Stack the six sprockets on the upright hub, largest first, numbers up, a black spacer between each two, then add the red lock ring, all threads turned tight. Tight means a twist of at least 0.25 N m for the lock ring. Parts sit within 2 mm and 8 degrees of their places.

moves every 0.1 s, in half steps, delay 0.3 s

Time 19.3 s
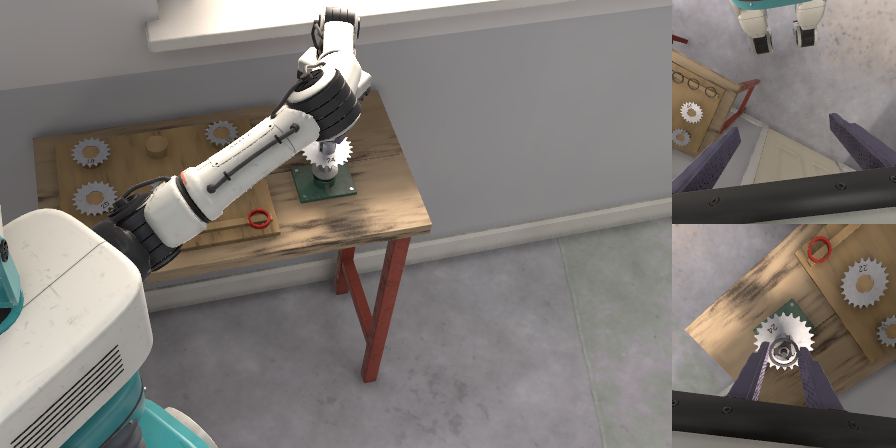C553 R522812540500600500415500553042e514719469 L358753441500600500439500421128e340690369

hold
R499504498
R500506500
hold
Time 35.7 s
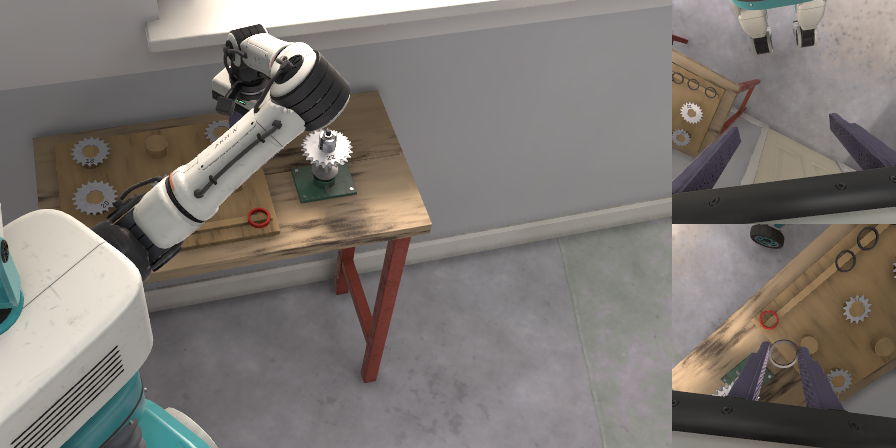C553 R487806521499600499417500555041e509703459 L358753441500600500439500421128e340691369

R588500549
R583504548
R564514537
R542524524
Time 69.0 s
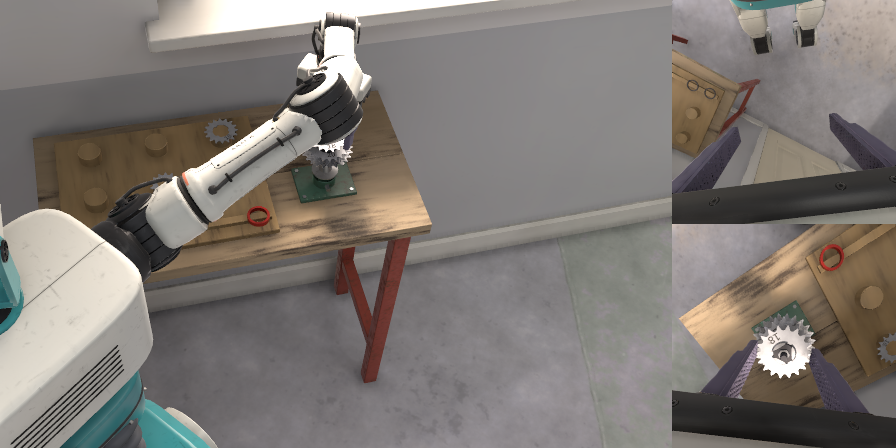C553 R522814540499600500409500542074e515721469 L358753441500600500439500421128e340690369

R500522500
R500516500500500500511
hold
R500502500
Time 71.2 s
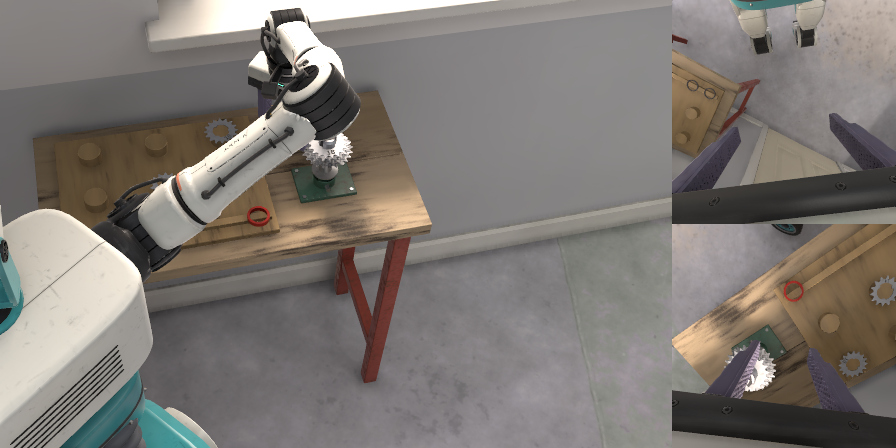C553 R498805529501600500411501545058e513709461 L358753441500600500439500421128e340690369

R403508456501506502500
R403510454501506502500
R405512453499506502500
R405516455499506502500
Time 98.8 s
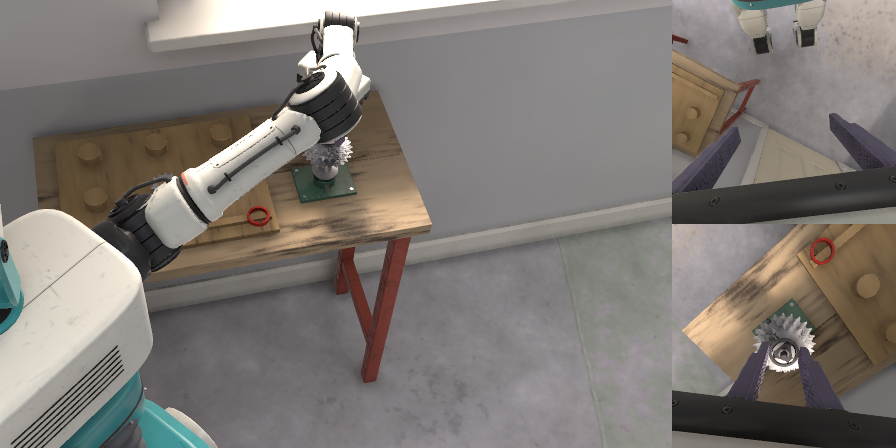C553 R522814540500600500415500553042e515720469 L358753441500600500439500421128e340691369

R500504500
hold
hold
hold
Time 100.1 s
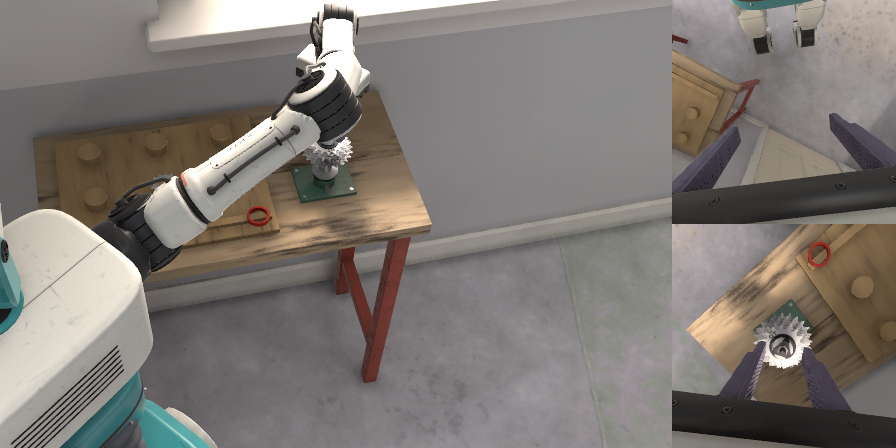C553 R521808540500600500416500554052e514718468 L358753441500600500439500421128e340691369

R400502482501520502500
R398504482499524502500
R398506482499526502500
R400508483501526502500e470478520
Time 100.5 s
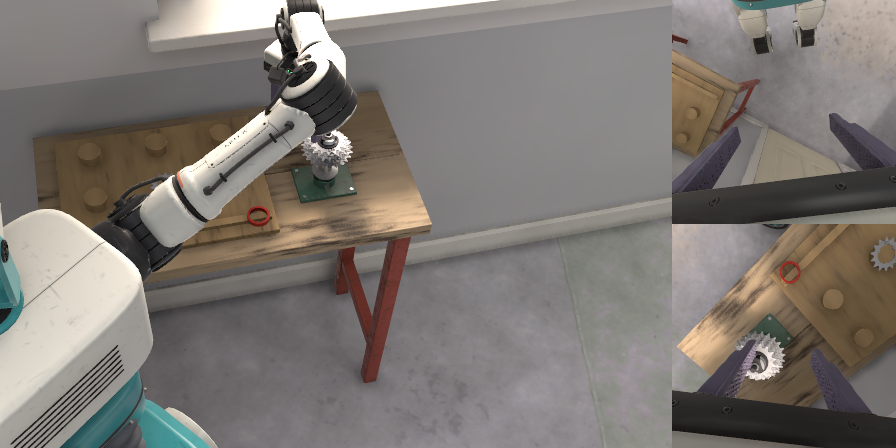C553 R504805537501600500420500560081e512712466 L358753441500600500439500421128e340691369

R402510483500526500500
R400514483501526502500
R400522483501526502500
R404530482499526502500
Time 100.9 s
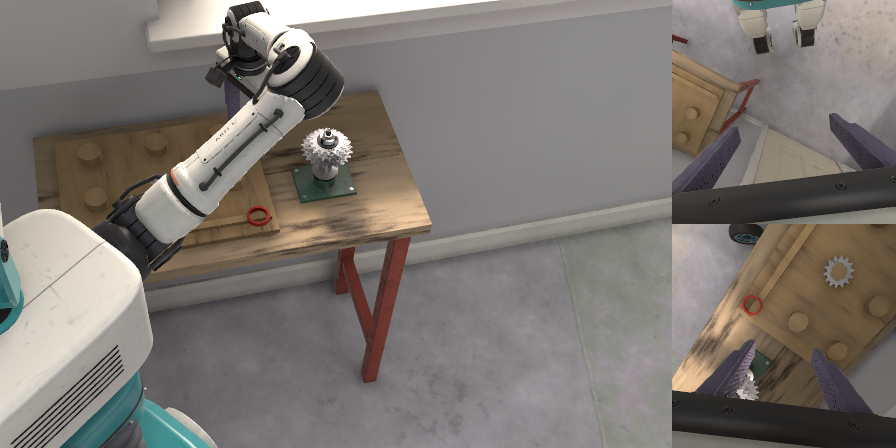C553 R481807533500600500433500574081e506707470 L358753441500600500439500421128e340690369

R408540483499526502500
R415550486501522502500
R430564488501520502500
R448572491501516502500e465530547
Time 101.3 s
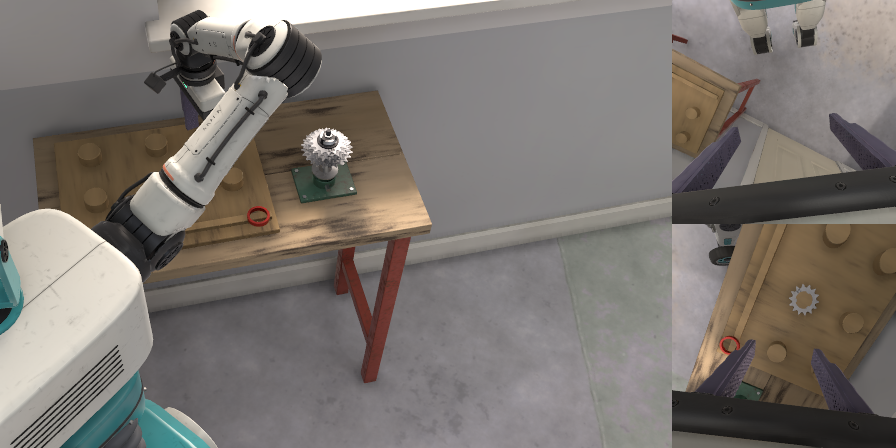C553 R459811529501600500449501586081e498706478 L358753441500600500439500421128e340690369

R472560497501510502500
R489540499501506502500
R498518501
hold
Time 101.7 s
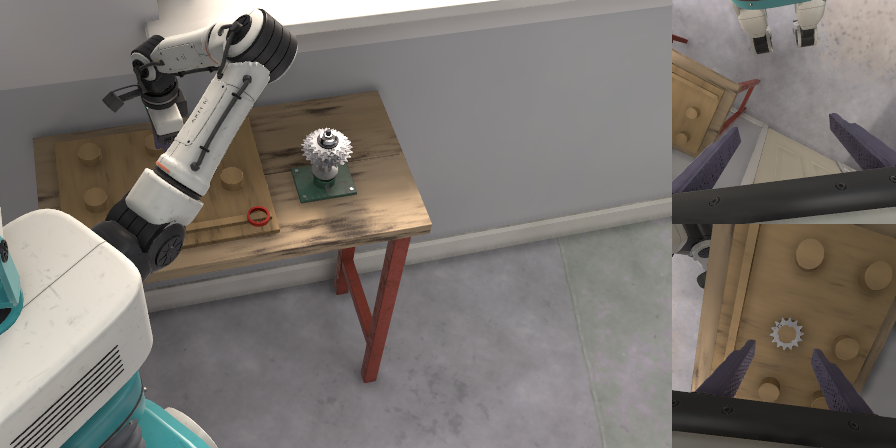C553 R444825526501600500463501593081e490711489 L358753441500600500439500421128e340690369

hold
hold
R500510500
R500524500
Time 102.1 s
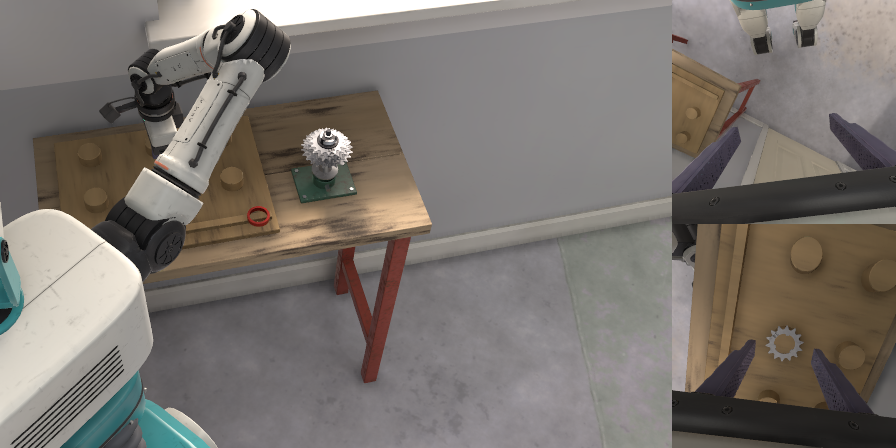C553 R443830526500600500466500594081e488714492 L358753441500600500439500421128e340691369

R500538500
R498546501
R500534500
R501518502
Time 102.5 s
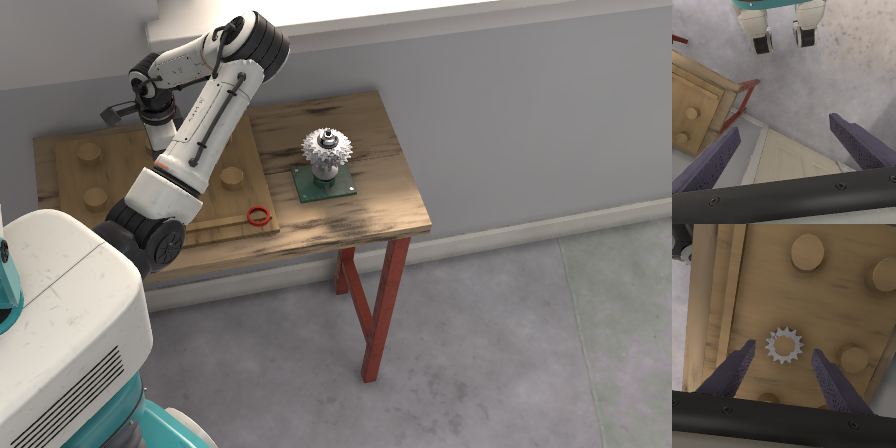C553 R443835526500600500465500594081e488717494 L358753441500600500439500421128e340691369

hold
R500502500
R500500500500500500465
hold
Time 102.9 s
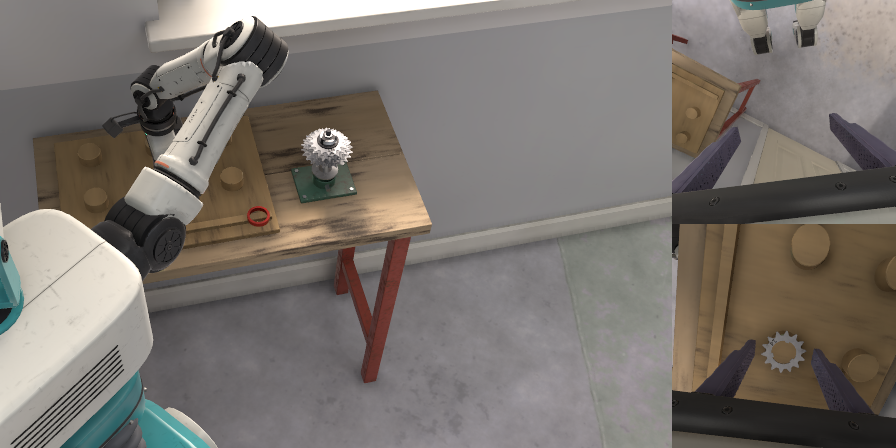C553 R443840526500600500465500594081e488721496 L358753441500600500439500421128e340691369

hold
hold
hold
hold
hold
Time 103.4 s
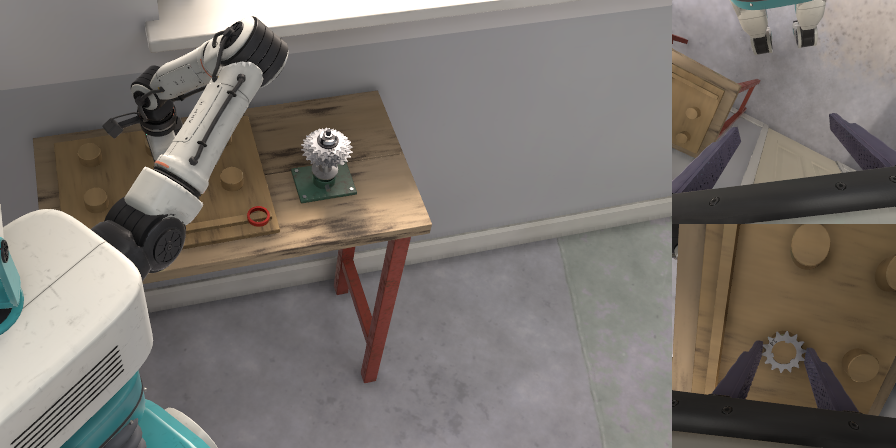C553 R443840526500600500465500594059e488721496 L358753441500600500439500421128e340691369

hold
R500486500
R502466499
R513440501500496500500
R524420504500494500500
R541416507500490500500
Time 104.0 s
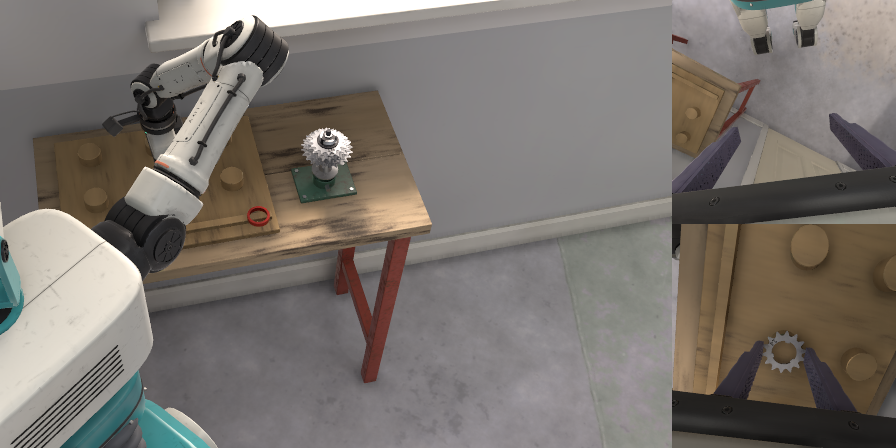C553 R443837526500600500465500594058e488718494 L358753441500600500439500421128e340691369

R558424509499484498500
R574436513499480498500
R585446514499480498500
R591458515498478499500
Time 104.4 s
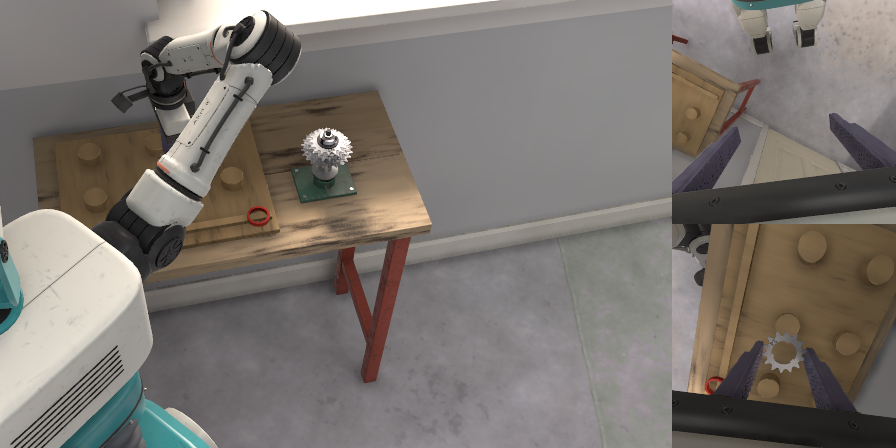C553 R450821528499600501459499591058e492710486 L358753441500600500439500421128e340691369

R596466518499476498500
R598476517499474498500
R600482517499474498500
R600486518499476498500
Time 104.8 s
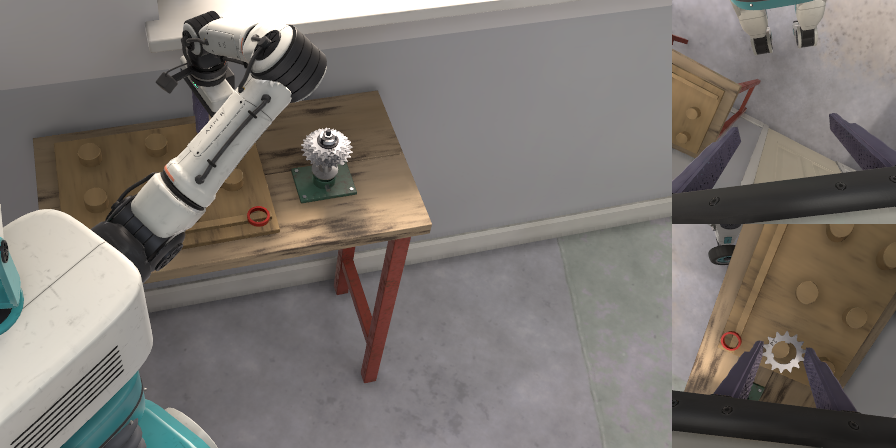C553 R468810531499600500445499583058e501706475 L358753441500600500439500421128e340691369

R600490518501478498500
R600496518501478498500
R600498518499480498500
R600500517499484498500
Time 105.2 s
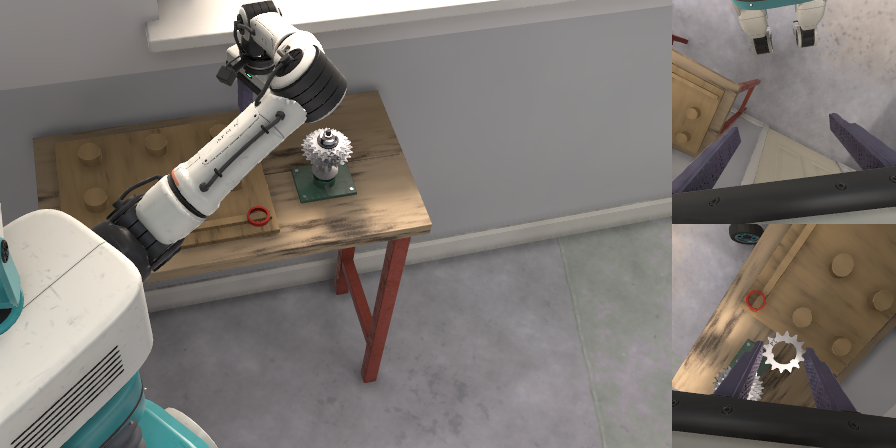C553 R491806535499600500430499572058e508708468 L358753441500600500439500421128e340691369

R593504516501488498500
R572512514501494498500
R546522508499498498500
R522528504
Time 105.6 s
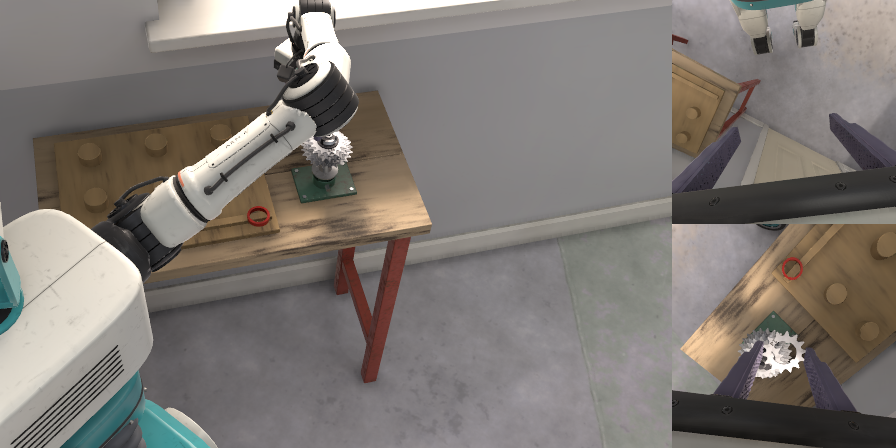C553 R513806538499600500421499561058e513714467 L358753441500600500439500421128e340691369

R507528502
R502516499
hold
R498500501
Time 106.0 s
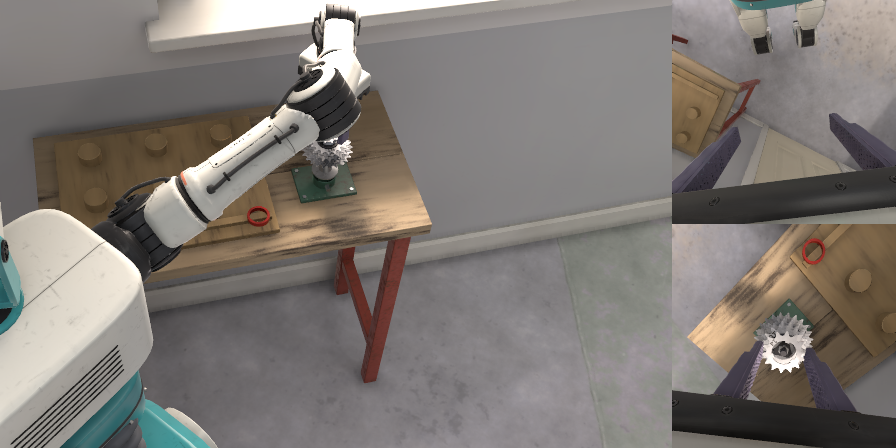C553 R522811540500600500420500560058e514719469 L358753441500600500439500421128e340691369

hold
hold
R500504500
R500506500
R501506502
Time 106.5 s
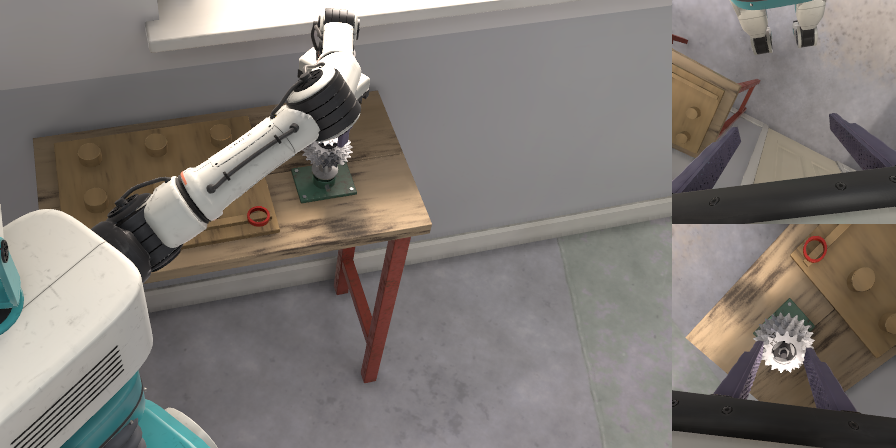C553 R522812540500600500420500560058e514719469 L358753441500600500439500421128e340691369

R501504502
R500502500
R499502498
R499504498
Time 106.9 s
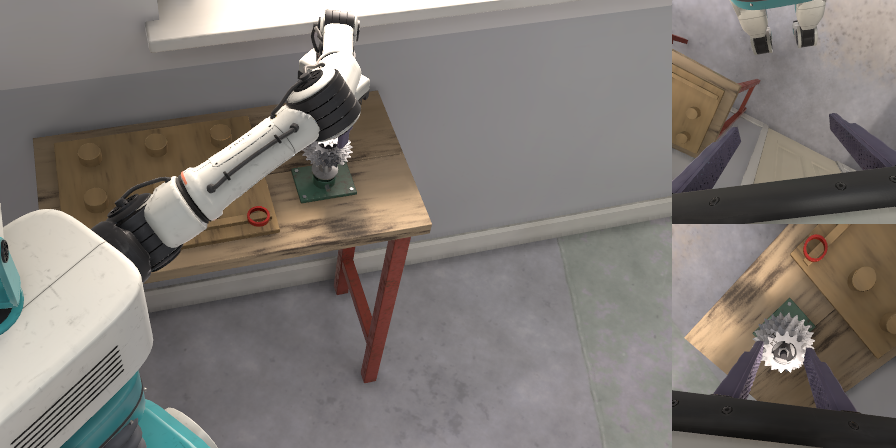C553 R522813540500600500420500560058e514720470 L358753441500600500439500421128e340691369

R500508500
hold
hold
hold
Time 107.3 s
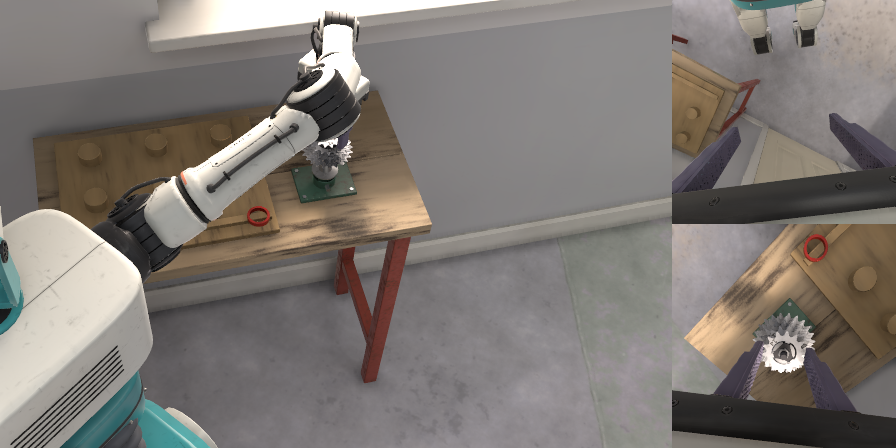C553 R522814540500600500420500560058e514720470 L358753441500600500439500421128e340691369

R500504500
R500508500
R500510500
R500506500500500500510
hold
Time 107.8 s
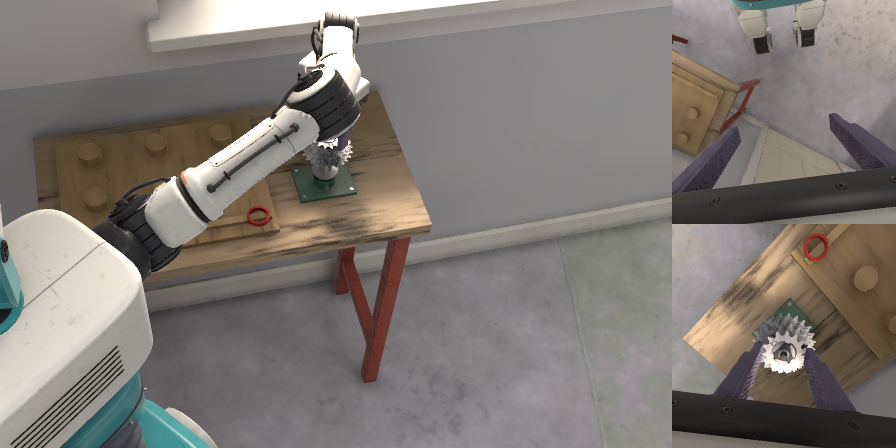C553 R522815540500600500420500560058e514720470 L358753441500600500439500421128e340691369

hold
hold
hold
hold
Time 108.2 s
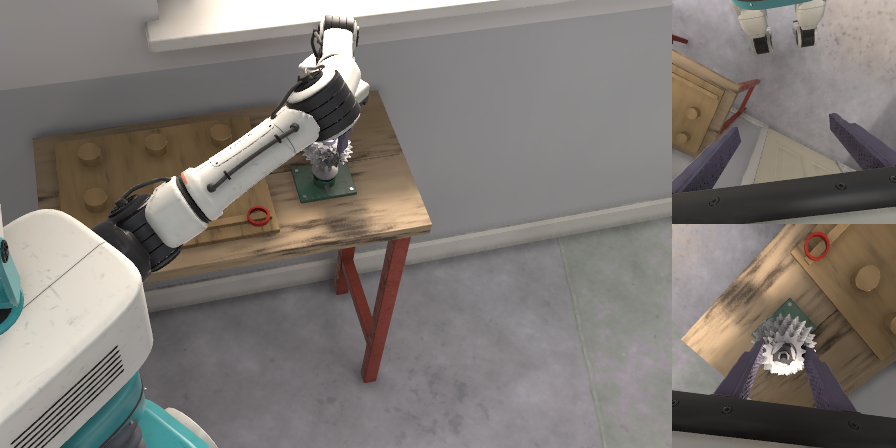C553 R522816540500600500420500560058e514721471 L358753441500600500439500421128e340691369

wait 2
R500484500
R500468500
R497458497
R489456491500500500490
